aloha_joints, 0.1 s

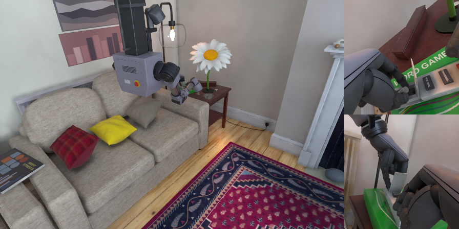R joints 30 -12 70 52 -56 -38, 655 33 546, 15 67 -73, 75 41 53, 0, tips 21 44 80, 20 43 123, 5 44 75, -11 40 66, -27 38 60. L joints 44 -13 60 -1 -66 -8, 711 120 553, 1 -5 -100, -97 25 -3, 0, tips 12 -39 123, 21 -57 125, 5 -44 66, -12 -41 59, -27 -38 53. Torso joints 263. Base. Camera -938 -936 1315, 70 51 -50, 56 -82 -5
[0.769, -0.218, 1.039, -0.025, -1.158, -0.140, 0.00, 0.012, -0.039, 0.123, 0.021, -0.057, 0.125, 0.005, -0.044, 0.066, -0.012, -0.041, 0.059, -0.027, -0.038, 0.053, 0.530, -0.214, 1.226, 0.908, -0.977, -0.655, 0.00, 0.021, 0.044, 0.080, 0.020, 0.043, 0.123, 0.005, 0.044, 0.075, -0.011, 0.040, 0.066, -0.027, 0.038, 0.060, 0.263, 0.000, 0.000, 0.000]

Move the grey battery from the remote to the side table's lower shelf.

[0.756, -0.231, 1.077, -0.034, -1.183, -0.137, 0.00, 0.018, -0.057, 0.116, 0.019, -0.038, 0.116, 0.005, -0.044, 0.063, -0.011, -0.041, 0.057, -0.027, -0.039, 0.051, 0.518, -0.215, 1.209, 0.902, -0.971, -0.670, 0.00, 0.021, 0.044, 0.080, 0.019, 0.033, 0.118, 0.005, 0.043, 0.075, -0.012, 0.039, 0.067, -0.027, 0.038, 0.060, 0.262, 0.000, 0.000, 0.000]
